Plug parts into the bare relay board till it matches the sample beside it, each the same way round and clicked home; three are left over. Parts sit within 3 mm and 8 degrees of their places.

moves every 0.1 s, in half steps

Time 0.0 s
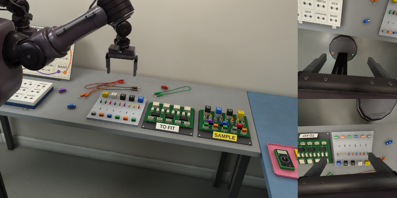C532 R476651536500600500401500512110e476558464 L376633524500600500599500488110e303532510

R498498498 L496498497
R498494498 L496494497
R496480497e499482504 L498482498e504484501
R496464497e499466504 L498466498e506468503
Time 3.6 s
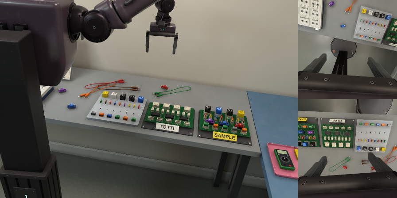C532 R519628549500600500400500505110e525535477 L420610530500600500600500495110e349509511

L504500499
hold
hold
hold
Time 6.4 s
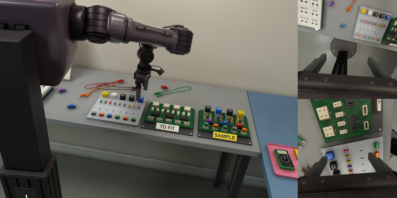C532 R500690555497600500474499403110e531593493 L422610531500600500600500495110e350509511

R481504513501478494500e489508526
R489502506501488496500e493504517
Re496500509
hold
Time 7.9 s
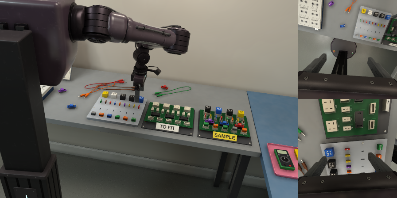C532 R498693556500600500483500402110e529595497 L422610530500600500600500495110e350509511

R498558498
R498550500502500500460
R498536498502500498460
R498518498502500498460
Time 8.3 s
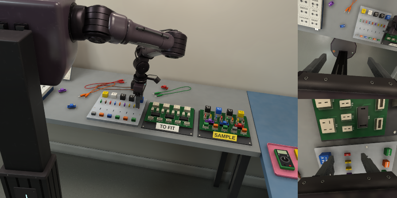C532 R498705557500600500482500402064e527599498 L422610531500600500600500495110e350509511

R498504498500500500465
hold
hold
R498508500
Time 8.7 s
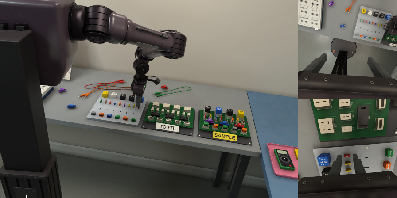C532 R498705556500600500482500402029e527599498 L422610530500600500600500495110e350509511

R498518500
R498520498
R498516498
hold
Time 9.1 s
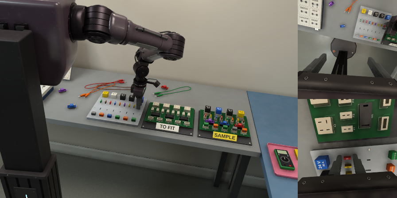C532 R498710557500600500482500402029e526601499 L422610531500600500600500495110e350509511

hold
hold
R498498500502500500471
hold
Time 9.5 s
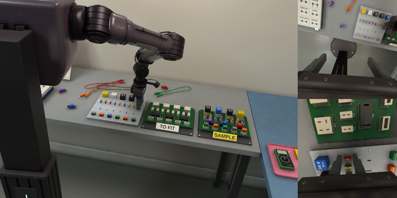C532 R498710557500600501482500402029e526601499 L422610530500600500600500495110e350509511

R498498498
hold
hold
hold
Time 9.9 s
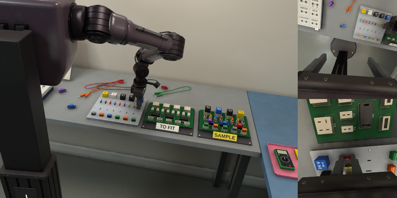C532 R498710557500600501482501402018e526601499 L422610530500600500600500495110e350509511

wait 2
R498490498
R498476498
R513464494
R537458486
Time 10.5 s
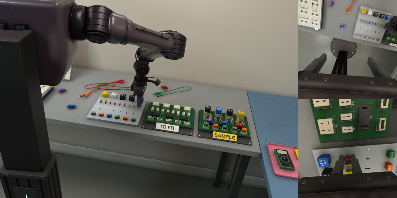C532 R499706556500600501482501402018e527599498 L422610531500600500600500495110e350509511

R558464480
R569478478
R562494481
R541506487
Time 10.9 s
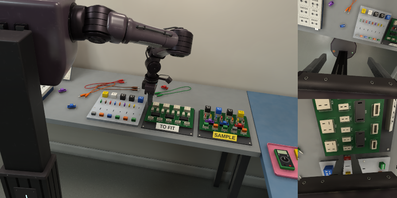C532 R513701553500600501482501402018e531594491 L422610530500600500600500495110e350509511

R518508493
R505504497498500498500
R498500498
hold
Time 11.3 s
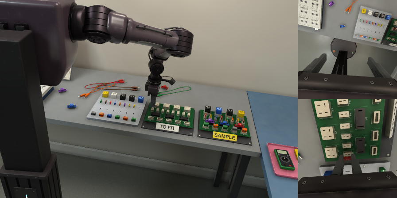C532 R516702552500600500482500402018e531594491 L422610531500600500600500495110e350509511

hold
R498504498
R496512497
R496514499
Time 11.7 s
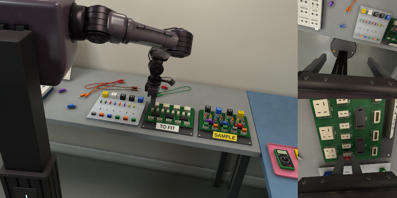C532 R516704552500600500482500402018e531595491 L422610530500600500600500495110e350509511

R498510500
R496512499
R496516497
R496522497
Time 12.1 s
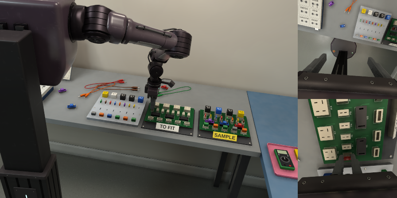C532 R516706552501600500482500402018e531596492 L421610530500600500600500495110e350509511

R496526497
R496520497
R496518497
R496510497
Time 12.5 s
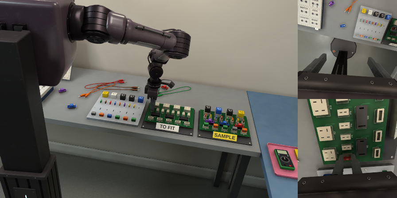C532 R516707552501600500482500402018e530596492 L421610530500600500600500495110e351509512

R496500497
R496498497
hold
hold
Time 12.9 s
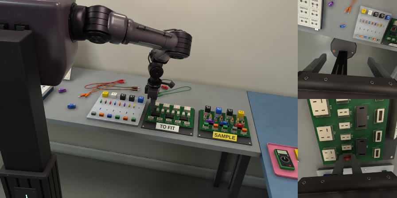C532 R516707552500600500483500402018e531596492 L422610531500600500600500495110e350509511

hold
R496498497500500500511
hold
hold
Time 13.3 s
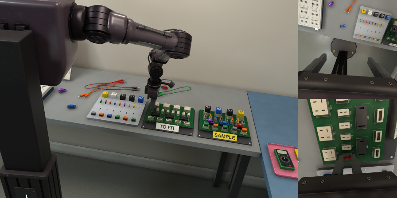C532 R516707552501600500483500402021e530596492 L422610531500600500600500495110e350509511

hold
hold
hold
R498496498
R498486500
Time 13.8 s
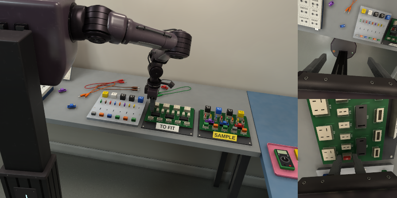C532 R515707552500600500483500402029e530596492 L422610530500600500600500495110e350509511

R494474501
R473474505
R450480509
R428488515e488508530
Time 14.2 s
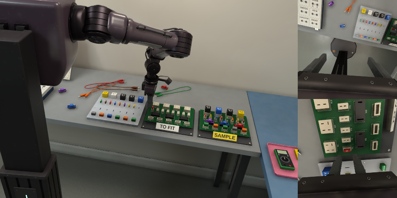C532 R510702553500600500482500402029e530595492 L422610530500600500600500495110e350509511

R419496520
R423502519
R434508515
R458514509
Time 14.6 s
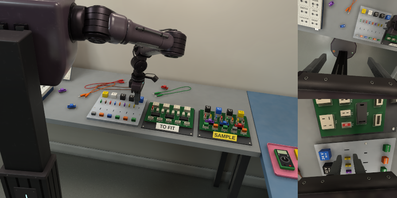C532 R494703557501600500483500402029e526599500 L421610531500600500600500495110e350509511

R480518500
R492512497
hold
R498498500502500500500
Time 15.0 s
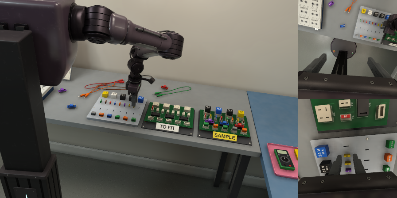C532 R492705557501600500483500402029e525601501 L422610530500600500600500495110e350509511

hold
hold
R498508498
R500518500
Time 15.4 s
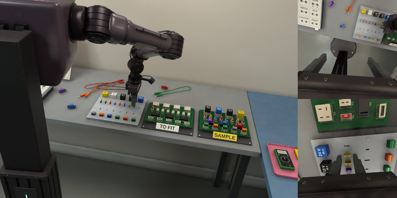C532 R492706558500600501483501402029e525601501 L422610530500600500600500495110e350509511

R498520500
R498516500500500500500
R498508498
hold
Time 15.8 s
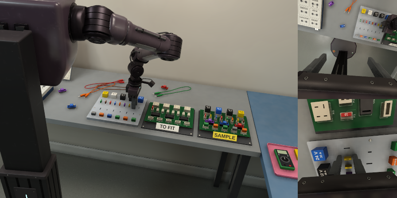C532 R492710558500600500482500402029e524603502 L422610531500600500600500495110e350509511

hold
R498498498500500500471
hold
hold
hold
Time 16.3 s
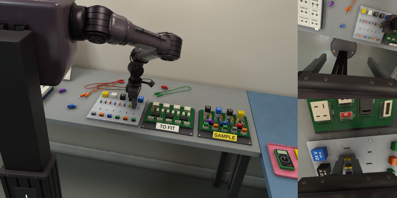C532 R492710558500600500483500402019e524603502 L422610530500600500600500495110e350509511

hold
hold
R498490498
R498474498
R513458496
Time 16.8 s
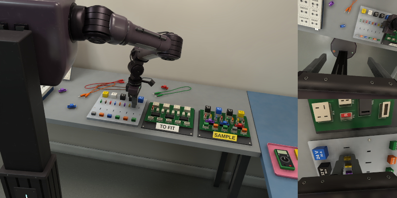C532 R492708558500600500482500402018e524602501 L422610531500600500600500495110e350509511

R536448490
R564456481
R588476475
R598494473
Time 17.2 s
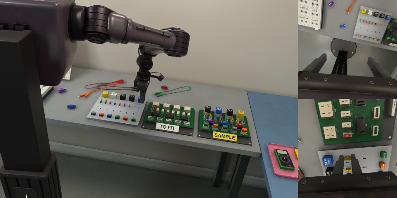C532 R505699555500600500483500402018e530595494 L422610530500600500600500495110e350509511

R594502474
R573506481
R543514487
R520516491
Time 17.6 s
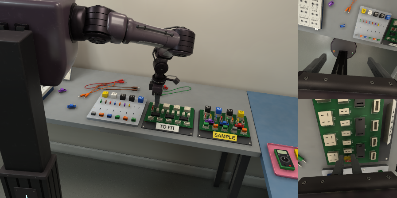C532 R522701551500600500483500402018e532593489 L422610530500600500600500495110e350509511

hold
hold
hold
hold
R498504498
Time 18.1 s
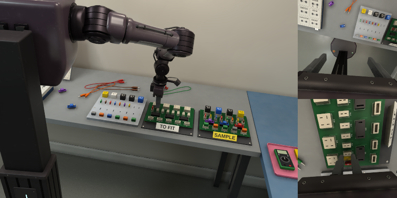C532 R522703551500600500483500402018e532593489 L422610530500600500600500495110e350509511

R498510498
R496510497
R498510500
R498512498
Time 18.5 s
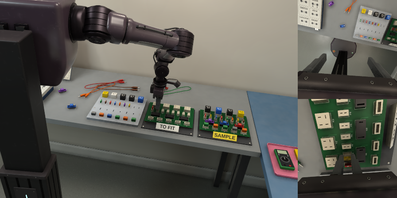C532 R522705551500600500483500402018e532594489 L422610530500600500600500495110e350509511

R496516497
R496522497
R498528498
R498526498
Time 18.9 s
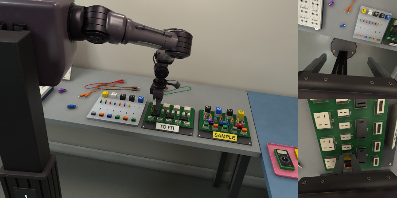C532 R522707551500600501482501402018e531595490 L421610530500600500600500495110e350509511

R496516497
R496508497
R496498497
R496496497
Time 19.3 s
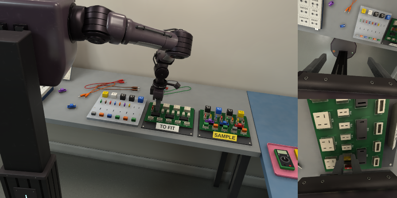C532 R522707551500600500483500402018e531595490 L422610531500600500600500495110e350509511

hold
hold
R496496497500500500511
hold
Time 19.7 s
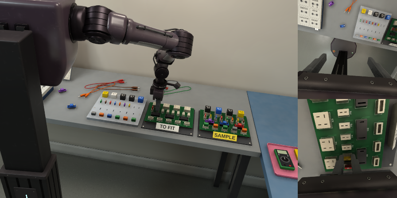C532 R522707551500600500483500402018e531595490 L422610530500600500600500495110e350509511

hold
hold
hold
hold
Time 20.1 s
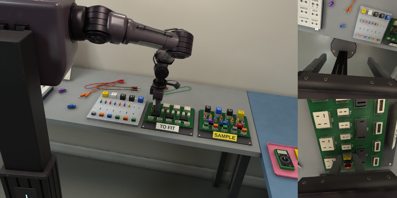C532 R522706551500600500483500402029e531595490 L422610530500600500600500495110e350509511

R498490500
R494476499
R475470504
R441478510e495500517
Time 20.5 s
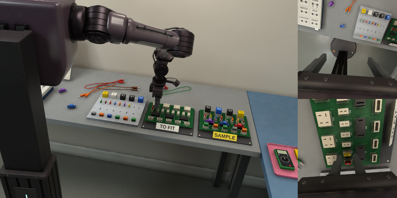C532 R520703551500600500483500402029e532594489 L422610530500600500600500495110e350509511

R414488517e488510532
R399494520
R395498520
R394500522
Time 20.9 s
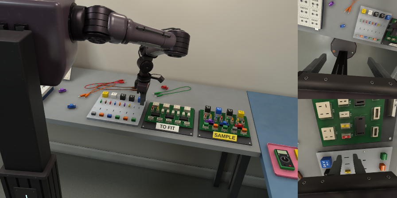C532 R500701555500600500483500402029e529597496 L421610531500600500600500495110e350509511

R394500522
R395500520
R399500520
R407502520
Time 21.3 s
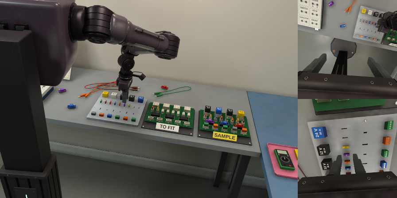C532 R477702560500600500482500402029e520604507 L422610530500600500600500495110e350509511

R426508515e460518544
R456518508
R479518502
R492508497
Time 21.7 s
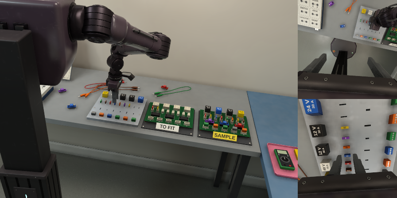C532 R466705562500600500482500402029e514608513 L421610531500600500600500495110e350509511

hold
hold
hold
R498510500
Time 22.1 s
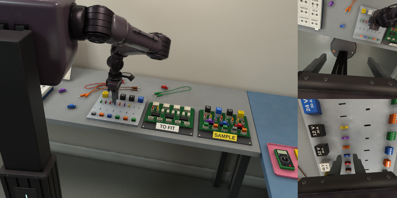C532 R466705562500600500483500402029e514608513 L422610530500600500600500495110e350509511

R498520500
R498522498
R498516498
R498508498
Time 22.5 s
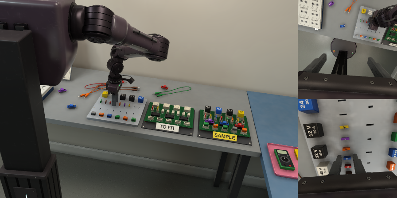C532 R466710562500600500483500402029e513609513 L422610531500600500600500495110e350509511

R498502498
hold
R498498498500500500471
hold
hold
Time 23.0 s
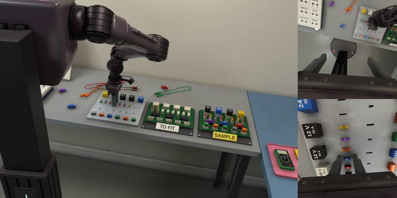C532 R466710562500600500483500402029e512610513 L422610530500600500600500495110e350509511

hold
hold
hold
R498496498
R498482498
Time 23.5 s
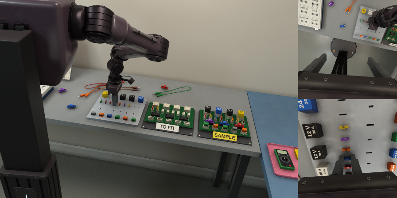C532 R466709562500600500483500402018e512610513 L422610530500600500600500495110e350509511

R502466498
R521454494
R545448488
R573464481
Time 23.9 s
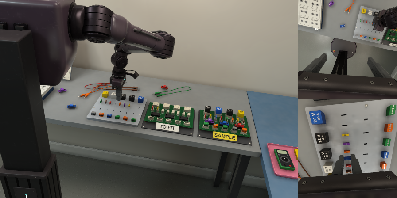C532 R473700561500600500483500402018e518605510 L422610531500600500600500495110e350509511

R591486478
R600496475
R602498476
R602498476
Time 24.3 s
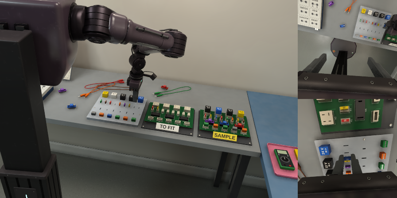C532 R496699556500600500483500402018e527599499 L422610530500600500600500495110e350509511

R600498475
R600498477
R600498477
R593500478
